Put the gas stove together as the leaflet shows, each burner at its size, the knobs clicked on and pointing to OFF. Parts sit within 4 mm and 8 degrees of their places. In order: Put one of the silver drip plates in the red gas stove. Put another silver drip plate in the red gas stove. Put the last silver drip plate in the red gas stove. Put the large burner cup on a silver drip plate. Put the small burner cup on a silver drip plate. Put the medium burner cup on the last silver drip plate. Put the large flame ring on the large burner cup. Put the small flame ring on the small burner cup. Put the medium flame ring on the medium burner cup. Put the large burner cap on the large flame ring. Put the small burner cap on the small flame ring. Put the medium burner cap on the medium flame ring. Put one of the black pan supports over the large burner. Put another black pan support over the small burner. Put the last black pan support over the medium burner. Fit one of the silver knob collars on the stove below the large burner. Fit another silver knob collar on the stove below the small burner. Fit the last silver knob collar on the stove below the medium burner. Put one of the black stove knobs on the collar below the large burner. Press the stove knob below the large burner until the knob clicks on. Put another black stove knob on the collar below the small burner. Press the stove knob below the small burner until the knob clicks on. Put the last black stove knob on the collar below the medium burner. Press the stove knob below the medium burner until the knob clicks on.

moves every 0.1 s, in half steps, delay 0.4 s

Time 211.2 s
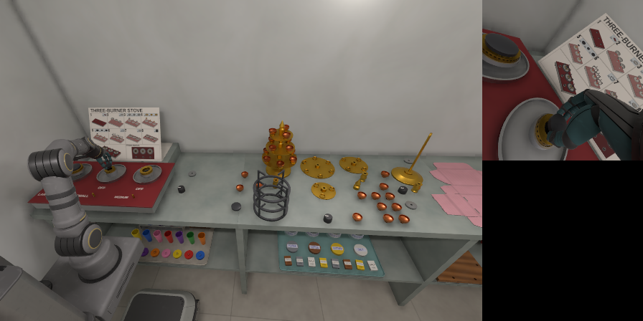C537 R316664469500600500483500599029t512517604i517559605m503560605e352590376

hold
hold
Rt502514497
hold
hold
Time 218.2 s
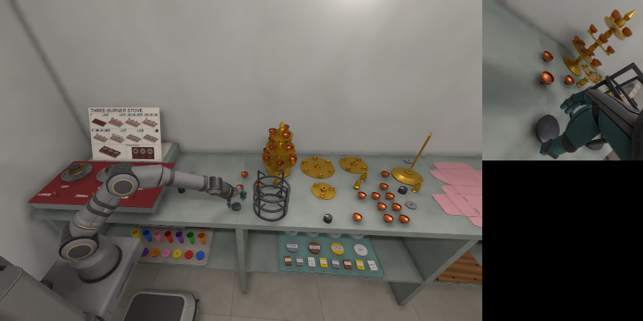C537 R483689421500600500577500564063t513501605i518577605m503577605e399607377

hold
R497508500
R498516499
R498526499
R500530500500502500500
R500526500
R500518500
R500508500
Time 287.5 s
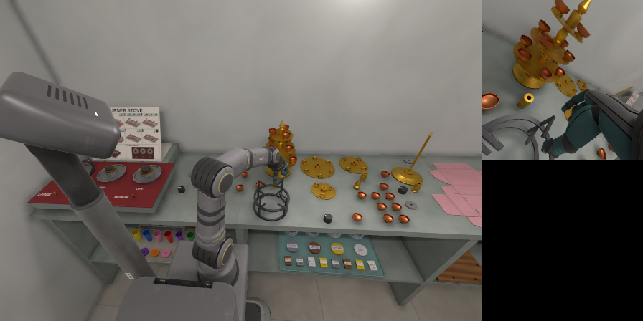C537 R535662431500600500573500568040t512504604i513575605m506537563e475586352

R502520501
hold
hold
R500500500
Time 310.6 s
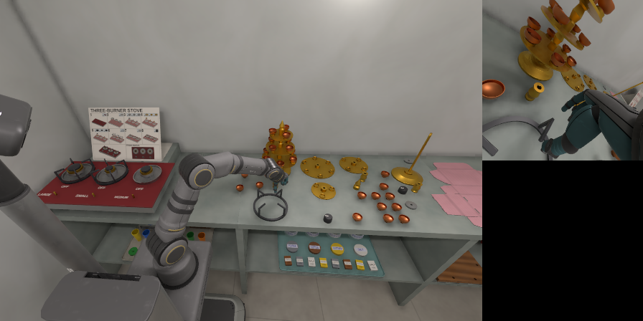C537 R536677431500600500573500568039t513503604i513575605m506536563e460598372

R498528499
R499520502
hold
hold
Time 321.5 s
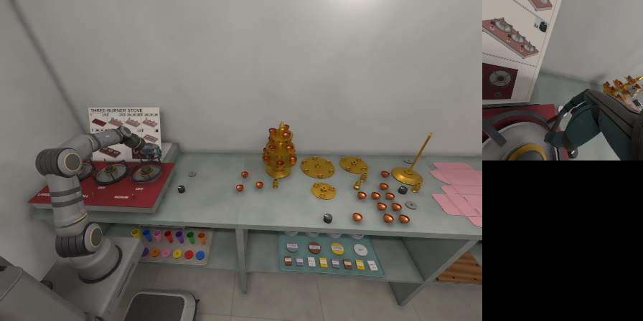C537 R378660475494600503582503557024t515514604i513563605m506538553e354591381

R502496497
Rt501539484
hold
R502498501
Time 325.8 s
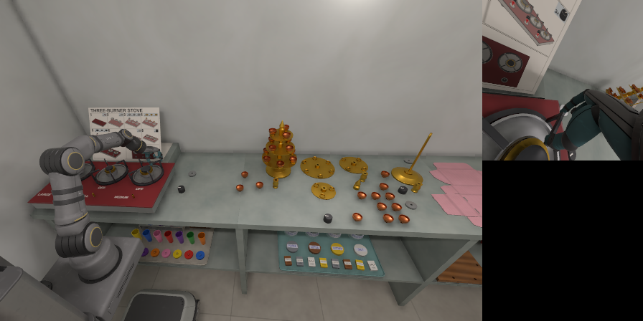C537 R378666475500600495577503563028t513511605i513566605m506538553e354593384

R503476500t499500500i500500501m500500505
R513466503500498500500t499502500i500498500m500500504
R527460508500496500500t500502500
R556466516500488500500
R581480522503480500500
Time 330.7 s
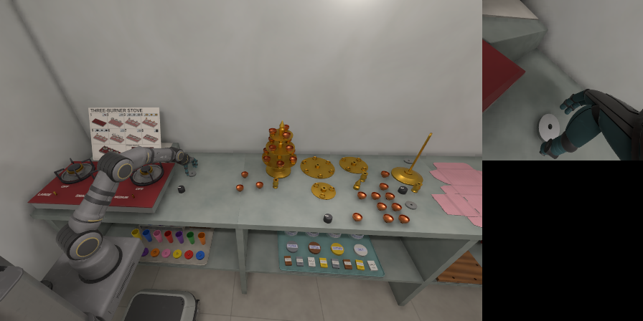C537 R418691485500600500535500594060t513503605i518575606m503576605e384609396

R502528501
R502524501
R502516501
hold
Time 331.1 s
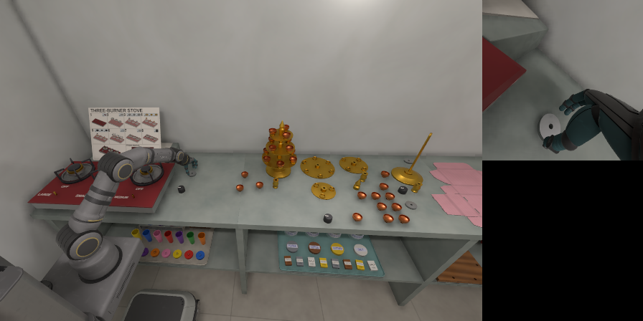C537 R418692485500600500535500594056t513506605i518574606m503575606e384610396

hold
hold
Rt500505500i500496500m500495500
hold
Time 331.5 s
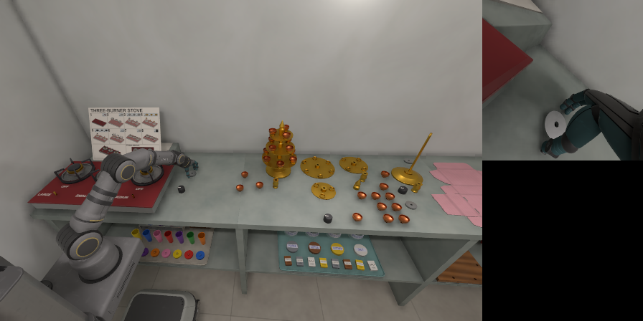C537 R418696486500600500534500594061t512503604i518576605m503576605e385612397

Rt500505500i500496500
Rt500505500i500496500m500495500
Rt500504500i500495500m500495500
Rt500504500m500495500
Rt500504500i500495500m500495500
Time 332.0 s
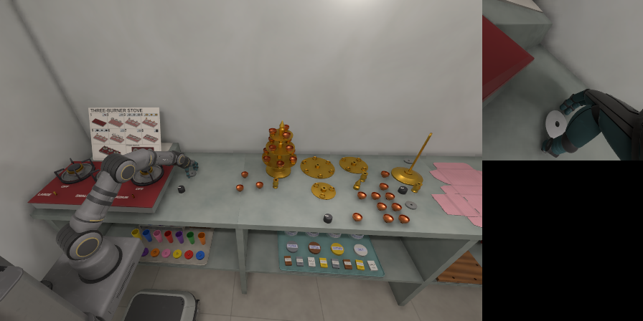C537 R418697486500600500534500594054t513506604i518573605m503573605e385612397

Rt500504500i500495500m500495500
Rt500504500i500495500m500495500
Rt500504500i500495500m500495500
Rt500501500i500499500m501500500
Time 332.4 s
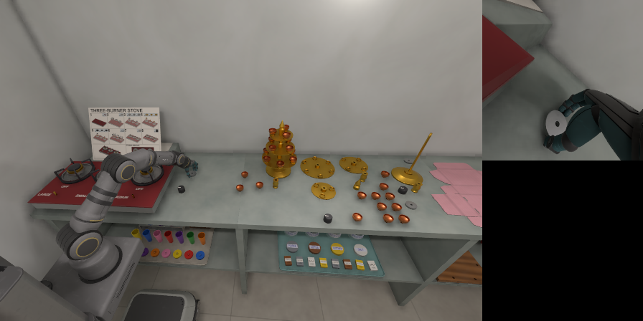C537 R418696486500600500534500594047t513510604i518569605m503569605e385612397

Rt500507499i500496499m500499499
Rt501514498i500492499m500497499
Rt501517497i500489498m500495499
R500494500
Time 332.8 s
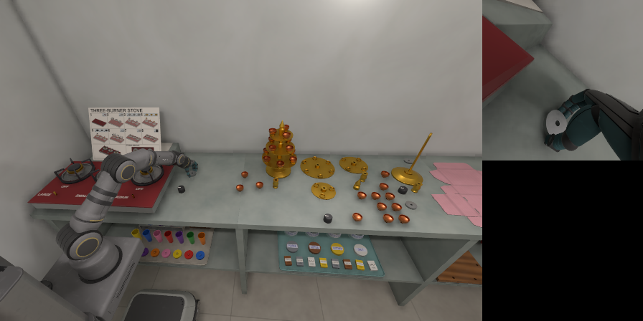C537 R418696486500600500534500594041t513512605i518566606m503565605e385612397

R500482500t501516497i499488498m500493499
R498458499
R496430499500498500500
R490410497500496500500
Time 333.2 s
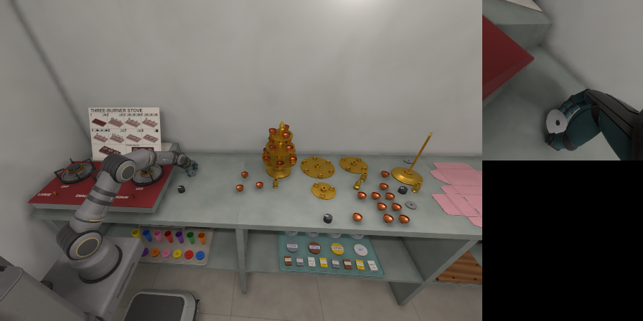C537 R418697486500600500534500594039t513514604i518566605m503565605e385612397

R479400494500494500500
R467398490500490500500
R453400486500486500500
R441408482500484500500
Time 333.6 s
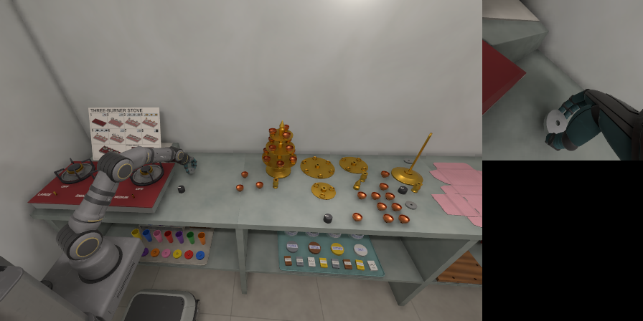C537 R418688485500600500534500594038t513514604i517565605m503564605e384609395

R427420479500482500500
R418432475499480502500
R410444473499478502500
R399456470499478502500
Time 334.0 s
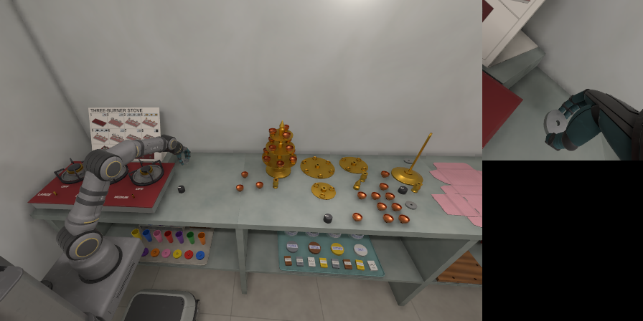C537 R411670483500600500527500596038t513514604i517565605m503564605e380601389

R390466469500478500500
R384476466500476500500
R380484463500474500500
R377490463499474502500
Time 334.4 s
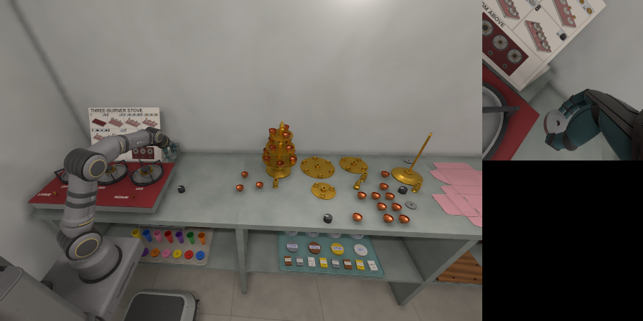C537 R396658479500600500515500599038t513514604i517565605m503564605e374594381

R375494462499474502500
R374498464499476502500
R374500464499476502500
R375500462500474500500
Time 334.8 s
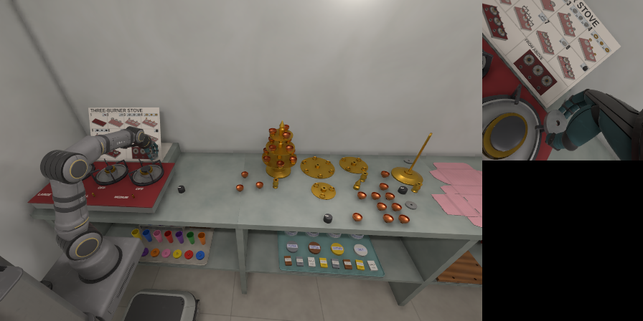C537 R375654473501600501500499600038t513514604i517565605m503564605e366589372

R375500462500474500500
R375498462500474500500
R376498465499474502500
R376500465499474502500
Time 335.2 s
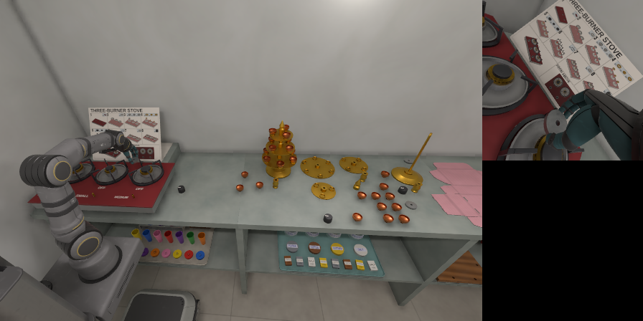C537 R352654466500600500485500599038t513514604i517565605m503564605e359586365

R376500465499476502500
R375500462499476502500
R375500462500474500500
R377500463500474500500
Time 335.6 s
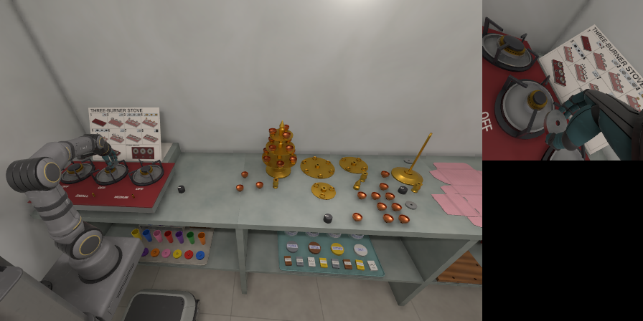C537 R330654459500600500469500595038t513514604i517565605m503564605e354586361

R376502465500474500500
R376506465499476502500
R374510464499478502500
R377516463500480503500
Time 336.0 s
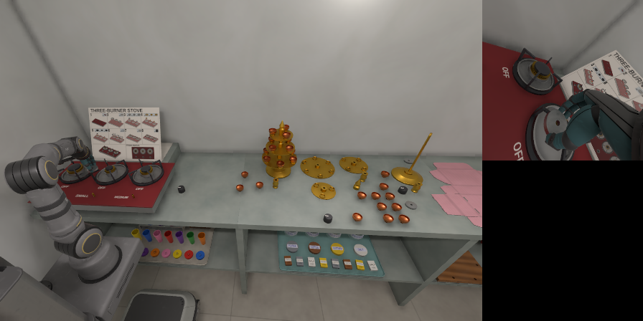C537 R307654452500600500455500589038t513514604i517565605m503564605e353586361

R381524464502484501500e479520560
R396532468502488501500
R414540474
R441544482499496502500
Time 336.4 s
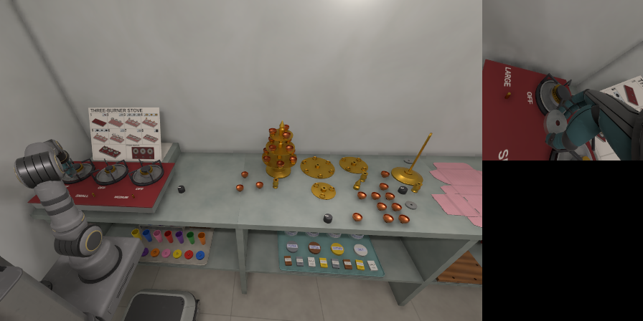C537 R284655445501600500442500581038t513514604i517565605m503564605e352587368

R465544490
R485534496
R496522499
hold
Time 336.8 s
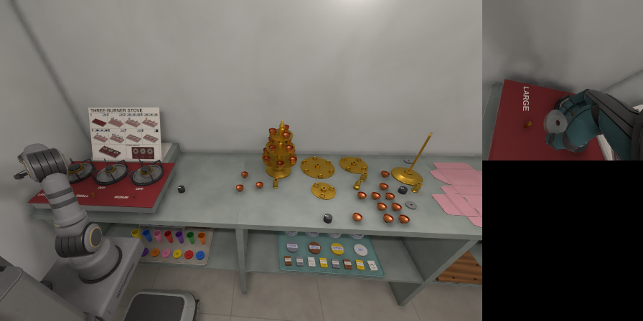C537 R266662439500600500437500577038t513514604i517565605m503564605e347591377

hold
hold
hold
hold
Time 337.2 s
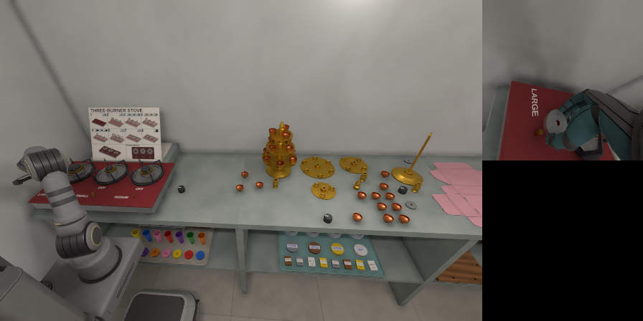C537 R262668438500600500436500577038t513514604i517565605m503564605e344593381

hold
R503498502
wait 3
R503500500
R504502495503500500500
R505504491504500498500t500517497
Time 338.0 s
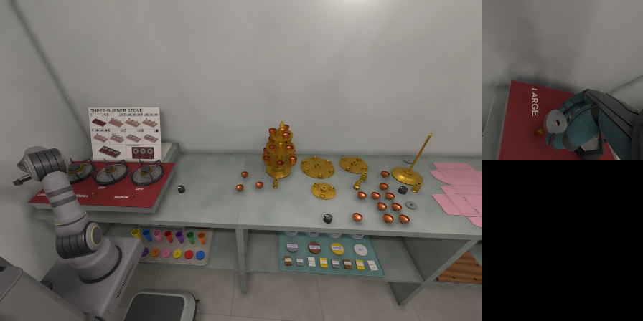C537 R262668439500600500436500577038t513514604i517565605m503564605e344593381

R504504488
R503504490
R505506491
R505506491
R506506492
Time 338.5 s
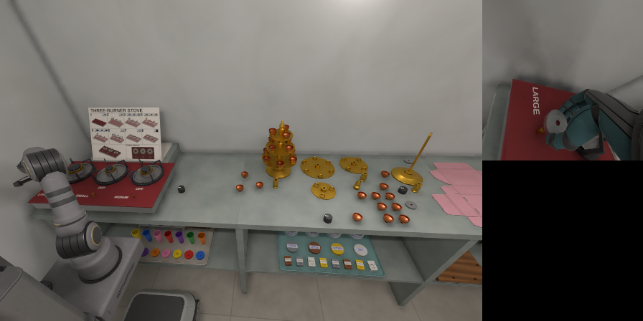C537 R263668437501600502436499577038t512514604i517565605m503564605e343592380

R505504494
R504506495
R502506497
R501508498
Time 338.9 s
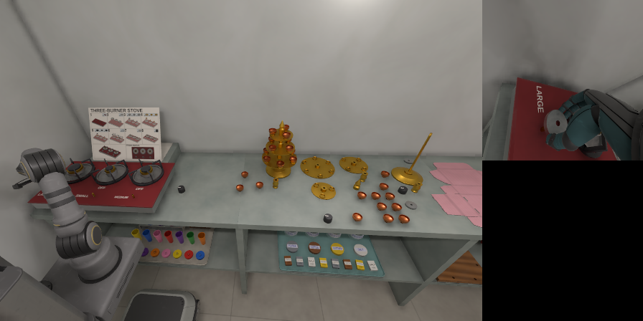C537 R263669436501600502436499577038t512514604i517565605m503564605e343592379

R501510498
R501510498
R503512500
R503512502
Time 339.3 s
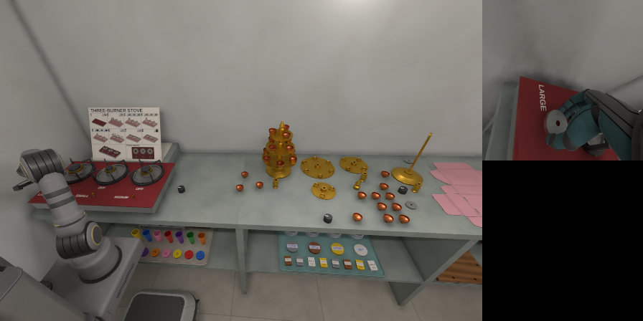C537 R263671435501600502436499577038t512514604i517565605m503564605e343592378

R503512502
R502512501
R503514500
R504514501
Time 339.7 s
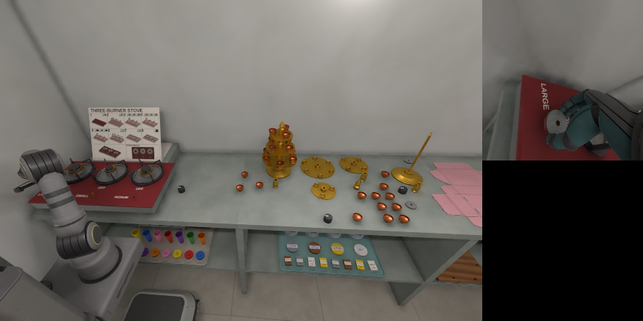C537 R263673434501600502436499577038t512514604i517565605m503564605e342592379

R503512502
R503510502
R502508501
hold
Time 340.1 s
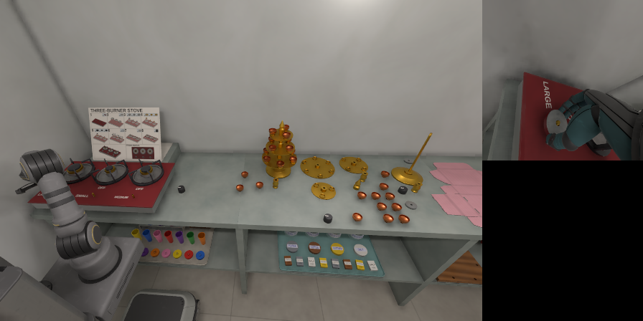C537 R263675434501600502436499577038t512514604i517565605m503564605e342592379

R503502502t502517497
hold
hold
R502502501t501510498i500493499m500496499
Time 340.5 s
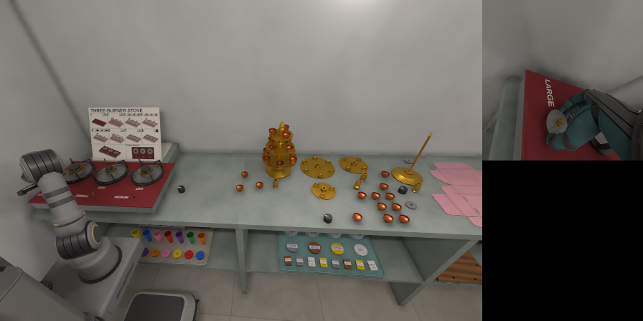C537 R263677434501600502436499577038t512514604i517565605m503564605e341593380

Rt499502500i500499500m500499500
Rt499499500i500501500m500501500
R503500500t499499500i500502500m500502500
R503498500t500498500i500502500m500503500
R503496500t500497500i500503500m500503500
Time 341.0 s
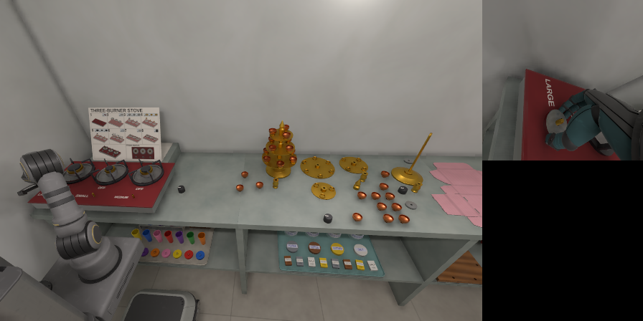C537 R263678435501600501436499577039t513513604i518565605m503564605e341593380

R502488501t500492500i500507500m500508500
R507476500t500492500i500507500m500508500
R522460501500502500500t500494500i500505500m501506500
R544450499500504500500t500498500
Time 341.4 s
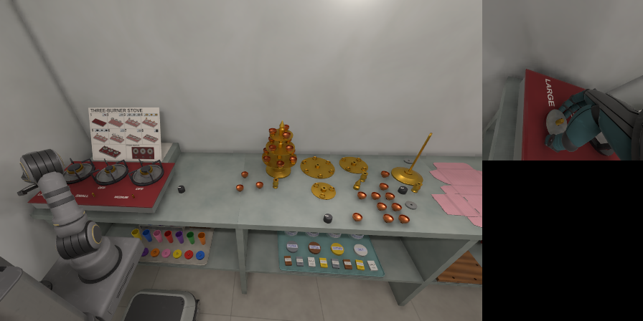C537 R263677435501600501436500577043t512511604i518568605m503567605e341593380

R572448498500510500500
R599452496500514500500
R616460496500518500500
R625466495498520499500
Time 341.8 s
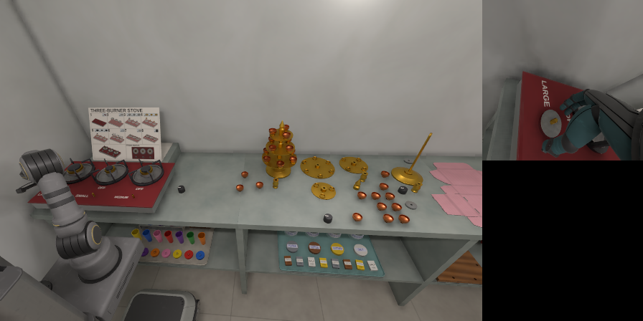C537 R265673435501600501437499577058t512504604i518574605m503574605e343592378

R628472498498522499500
R629474496498522499500
R629476496500522500500
R629478496499522502500
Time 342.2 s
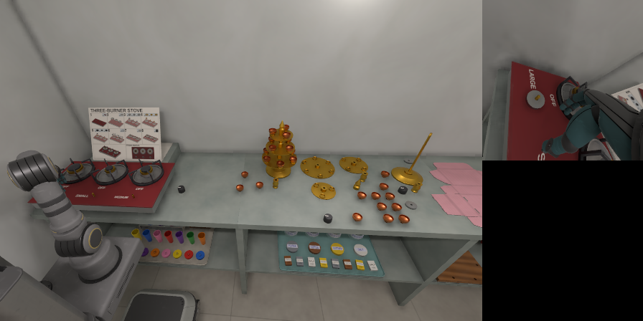C537 R283665434501600502444499583058t512504604i518575605m504574605e350587365

R629480496499522502500
R626482496498520499500
R614486497498516499500
R600488499498512499500
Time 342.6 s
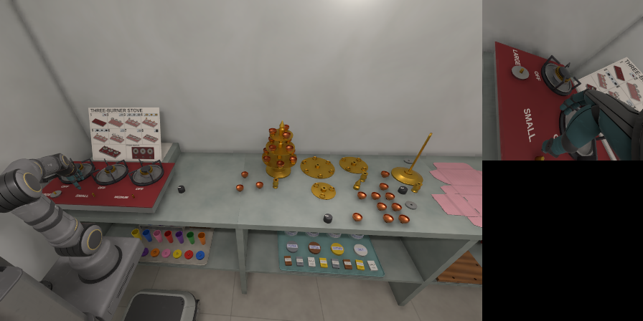C537 R305660433501600502455499590058t512504604i518575605m504574605e351586346

R576490500
R556492500
R533496500
R519498502
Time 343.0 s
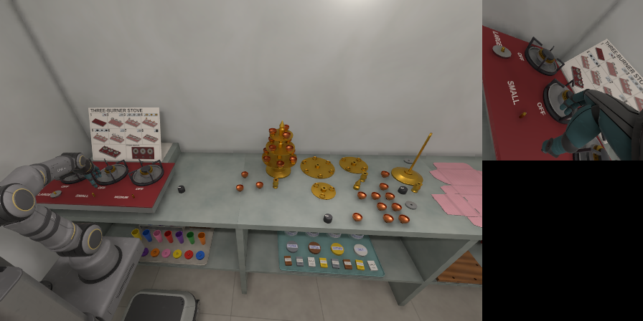C537 R327657433500600501466499594058t512504604i518575605m504574605e353587336

hold
R504498501500502500500
R502500501
R502500501
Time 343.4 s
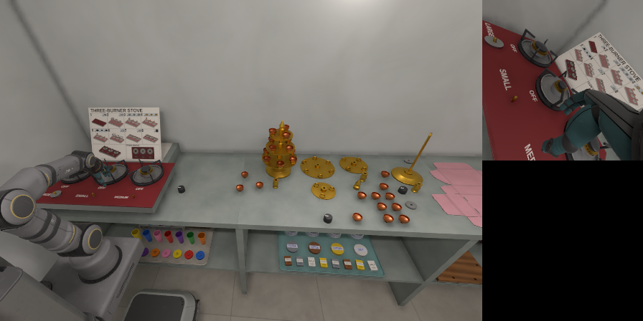C537 R336656432500600501468499595058t512504604i518575605m504574605e355588333

hold
hold
hold
hold
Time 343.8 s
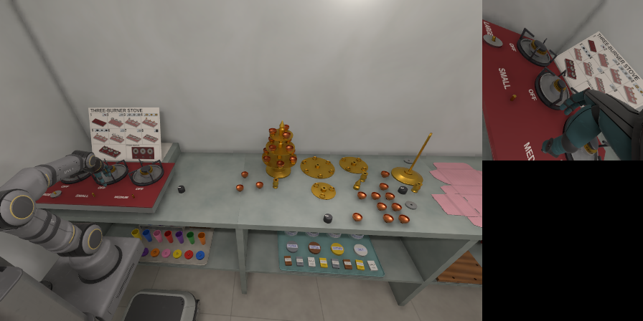C537 R336656432501600501469499595058t512504604i518575605m504574605e355588333

hold
R500500503
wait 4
B500498500
B500494500
R503500500 B500489500
B500484500
B500480500
B500476500
